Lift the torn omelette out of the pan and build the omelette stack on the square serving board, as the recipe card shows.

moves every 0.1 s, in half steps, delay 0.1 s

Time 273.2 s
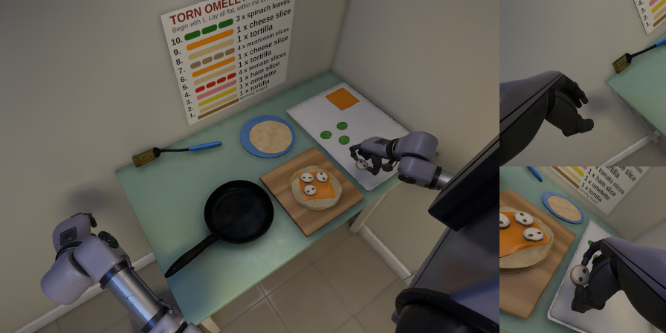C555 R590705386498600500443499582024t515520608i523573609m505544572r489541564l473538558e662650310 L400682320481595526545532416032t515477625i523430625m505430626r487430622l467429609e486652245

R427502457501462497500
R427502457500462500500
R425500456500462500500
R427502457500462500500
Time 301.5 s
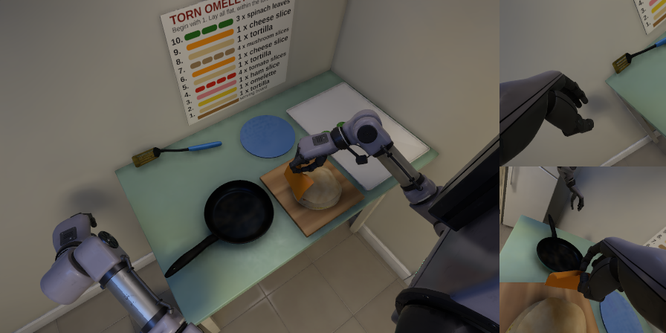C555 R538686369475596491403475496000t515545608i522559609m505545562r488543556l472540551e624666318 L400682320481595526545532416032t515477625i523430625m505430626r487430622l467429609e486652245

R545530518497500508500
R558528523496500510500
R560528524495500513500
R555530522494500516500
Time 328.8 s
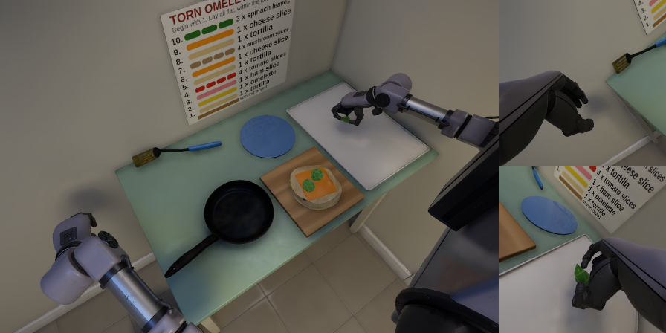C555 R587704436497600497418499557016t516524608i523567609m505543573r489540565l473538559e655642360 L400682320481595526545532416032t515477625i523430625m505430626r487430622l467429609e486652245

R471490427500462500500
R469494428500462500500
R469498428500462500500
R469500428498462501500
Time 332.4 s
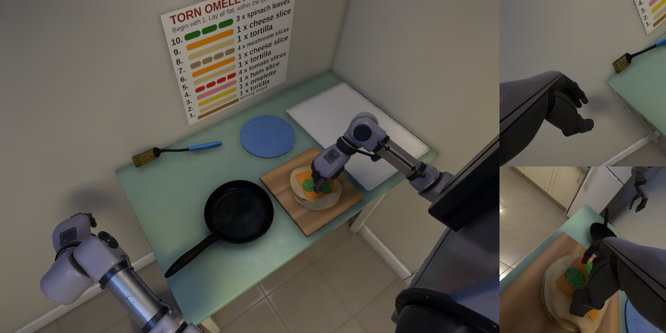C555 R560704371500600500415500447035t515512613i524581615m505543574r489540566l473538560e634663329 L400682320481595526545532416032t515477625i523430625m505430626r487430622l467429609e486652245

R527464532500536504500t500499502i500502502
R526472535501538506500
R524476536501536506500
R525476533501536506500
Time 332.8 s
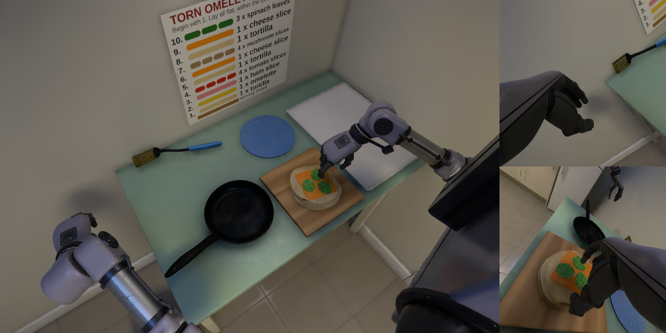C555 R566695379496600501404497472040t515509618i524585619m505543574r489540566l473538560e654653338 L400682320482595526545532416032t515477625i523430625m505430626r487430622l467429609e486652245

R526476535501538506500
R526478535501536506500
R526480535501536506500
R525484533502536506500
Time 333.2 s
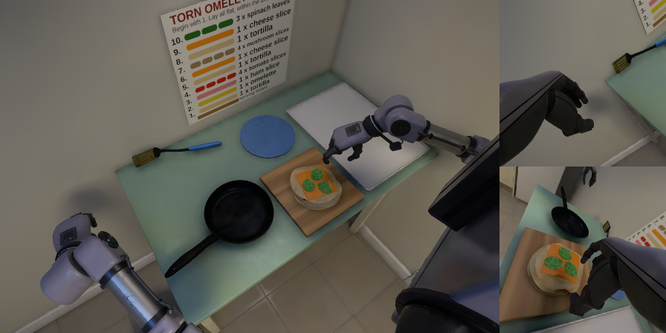C555 R570691385493600502400493496040t515509618i524585619m505543574r489540566l473538560e665643343 L400682320482595526545532416032t515477625i523430625m505430626r487430622l467429609e486652245

R525490533502538506500
R525494533501538506500
R525498533500536504500
R526500535502536504500
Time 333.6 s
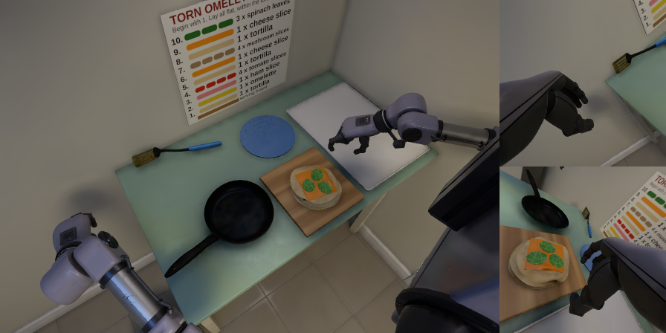C555 R575688393490599505403489523040t515509618i524585619m505543574r489540566l473538560e674633346 L400682320481595526545532416032t515477625i523430625m505430626r487430622l467429609e486652245

R523504534502536506500
R525506533502538506500
R525506533502538506500
R524506531502534504500
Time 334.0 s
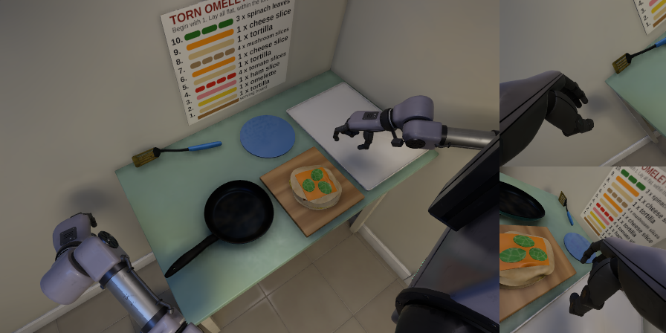C555 R581688400488599508413485548040t515509618i524585619m505543574r489540566l473538560e677630345 L400682320481595526545532416032t515477625i523430625m505430626r487430622l467429609e486652245

R520506526500528504500
R514504518501522502500
R507502510501512502500
hold
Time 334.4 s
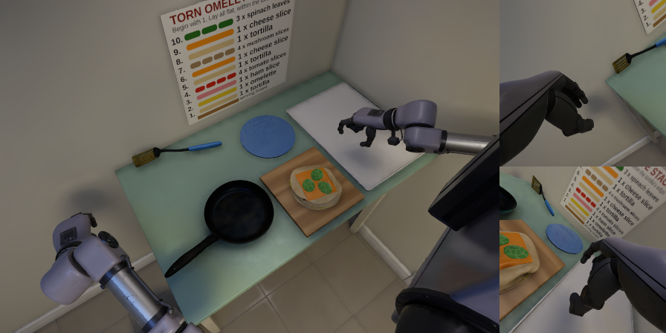C555 R585689406487599511426483565040t515509618i524585619m505543574r489540566l473538560e677631342 L400682320481595526545532416032t515477625i523430625m505430626r487430622l467429609e486652245

hold
hold
hold
hold
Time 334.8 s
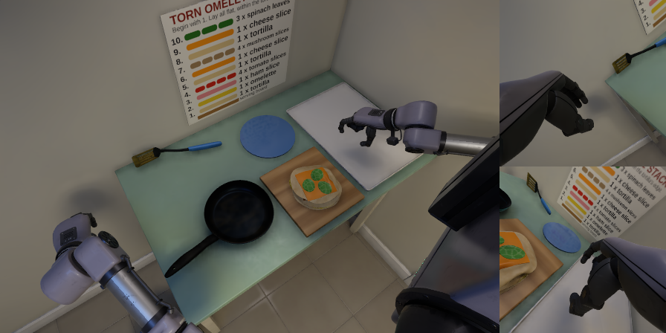C555 R585689406487598511427483566040t515509618i524585619m505543574r489540566l473538560e677631342 L400682320481595526545532416032t515477625i523430625m505430626r487430622l467429609e486652245

hold
hold
hold
hold
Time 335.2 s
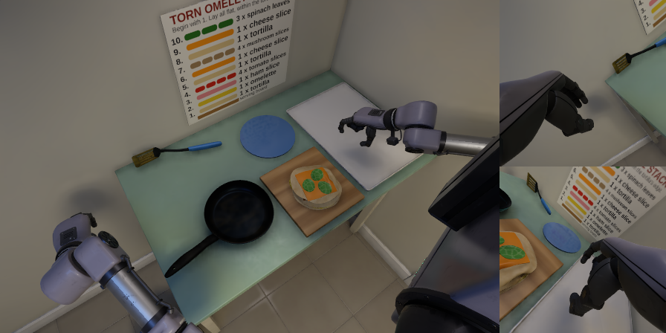C555 R585689406487598512427483566040t515509618i524585619m505543574r489540566l473538560e677631342 L400682320481595526545532416032t515477625i523430625m505430626r487430622l467429609e486652245

hold
hold
hold
hold
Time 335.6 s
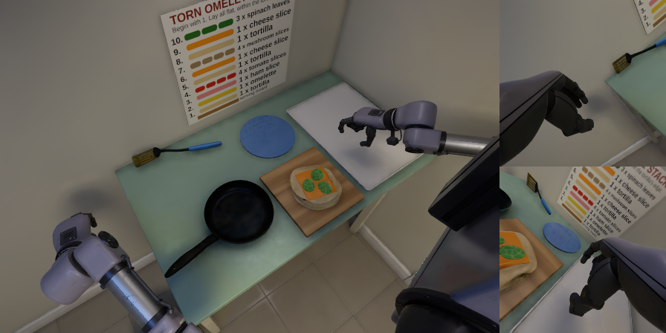C555 R585689406487598512427483566040t515509618i524585619m505543574r489540566l473538560e677631342 L400682320481595526545532416032t515477625i523430625m505430626r487430622l467429609e486652245

done
